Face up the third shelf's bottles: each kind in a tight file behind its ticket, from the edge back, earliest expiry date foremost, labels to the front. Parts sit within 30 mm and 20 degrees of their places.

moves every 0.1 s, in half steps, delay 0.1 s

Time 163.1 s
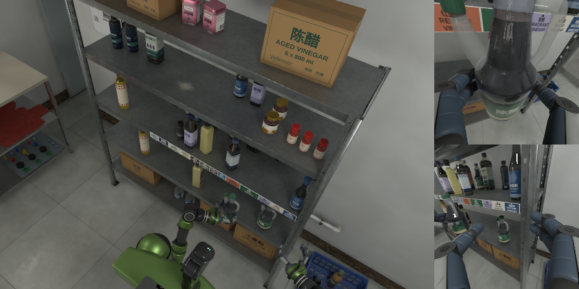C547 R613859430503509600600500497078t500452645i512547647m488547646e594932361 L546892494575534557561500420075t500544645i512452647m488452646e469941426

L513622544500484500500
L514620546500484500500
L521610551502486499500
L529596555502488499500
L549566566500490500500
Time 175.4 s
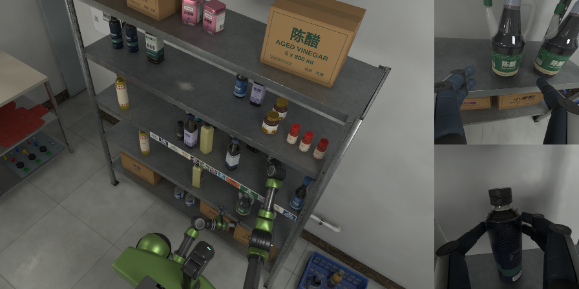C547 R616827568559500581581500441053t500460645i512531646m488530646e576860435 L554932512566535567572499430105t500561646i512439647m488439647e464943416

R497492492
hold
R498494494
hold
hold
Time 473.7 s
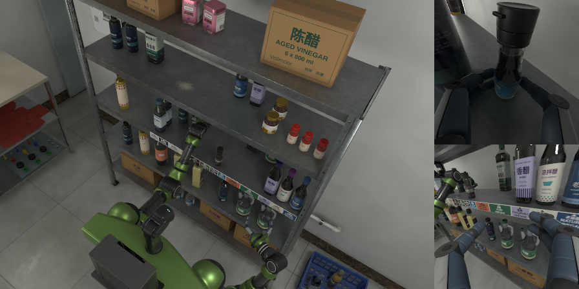C547 R577860465505509600600500495075t500453646i512545647m488545646e557932395 L498857639473541587595500530038t500529645i512473646m488473647e463881520

Li500514497m500515496
L496494498i500514496
L496488498
L496478498
L499472498
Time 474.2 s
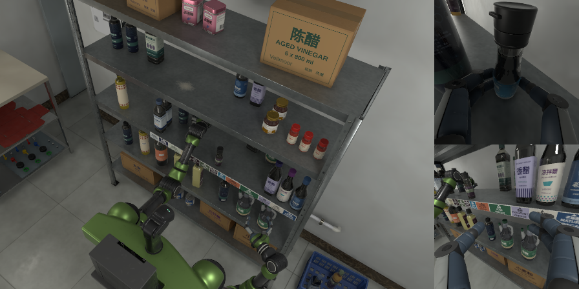C547 R577860465505509600600500495075t500453646i512545647m488545646e557932395 L498857639473541587595500530036t500526645i512474646m488473647e463881520

L499472498
L499476498
hold
L498492497
hold
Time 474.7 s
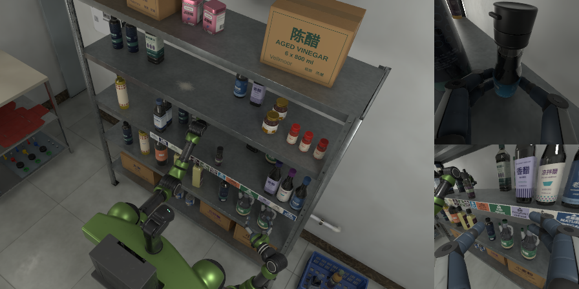C547 R576860465505509600600500495075t500453646i512545647m488545646e557932395 L498852639473541587595500530036t500526645i512474646m488473647e463878521

hold
hold
L502496489
L504496478
L510496457
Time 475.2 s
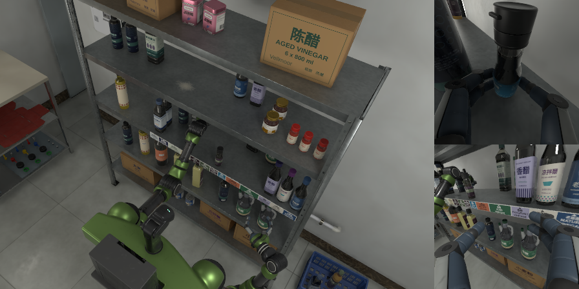C547 R576860465505509600600500495075t500453646i512545647m488545646e557932395 L498852638473541587595500530036t500526645i512474646m488473647e463878521

L513498436
L511498413
L503498394
L493496379
L488496371
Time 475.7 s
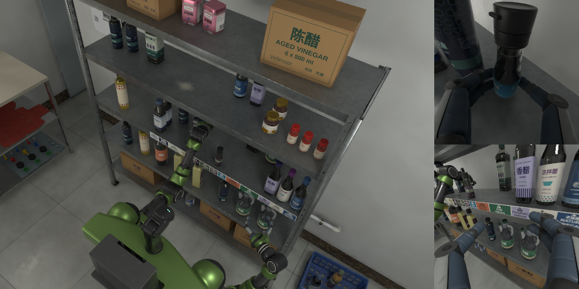C547 R577860465505509600600500495075t500453646i512545647m488545646e557932395 L500852625473541587596500529036t500526645i512474646m488473647e466887516

L484496366500498500500
L483498364
L482498363
L481498364
L482498363
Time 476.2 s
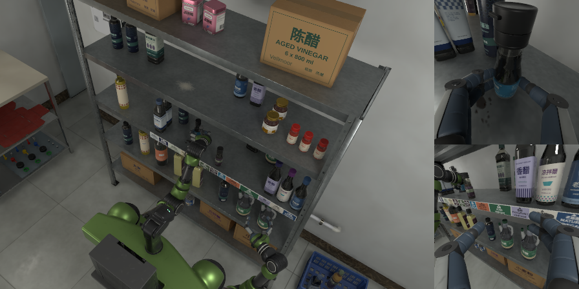C547 R577860465505509600600500495075t500453646i512545647m488545646e557932395 L498852597473540587596500529036t500526645i512474646m488473647e468901505

L483498364
L483498364500498500500
L482498365
L480496369
L481498378
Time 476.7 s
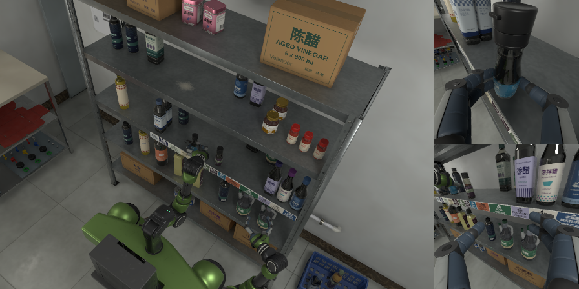C547 R577860465505509600600500495075t500453646i512545647m488545646e557932395 L494852568473540588595500530036t500526645i512474646m488473647e472910493

L481498404
L486498432
L490498463
hold
hold
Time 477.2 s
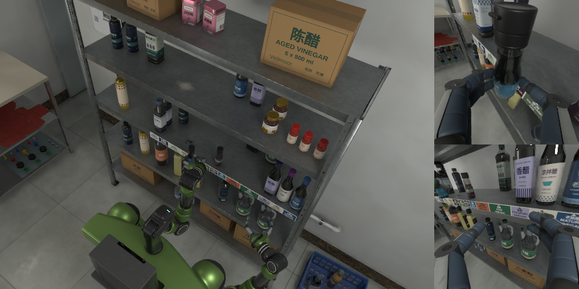C547 R577860465505509600600500495075t500453646i512545647m488545646e557932395 L491851549473540587595500530036t500526645i512474646m488473647e476913485

hold
hold
B500497500
Lt500485496m500516495 B500487500
B500472501
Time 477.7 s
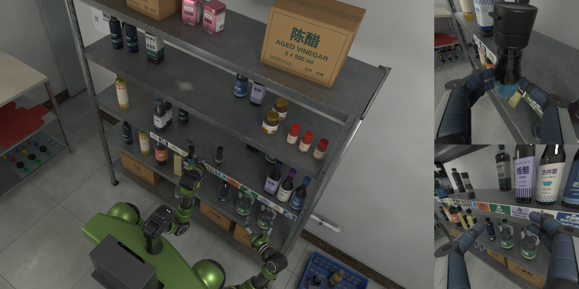C547 R577860465505509600600500495075t500453646i512545647m488545646e557932395 L491852549472540587595500530036t500526645i512474646m488473647e477913484

B500457501
B499446501
B499439500
B499436501
B500436501
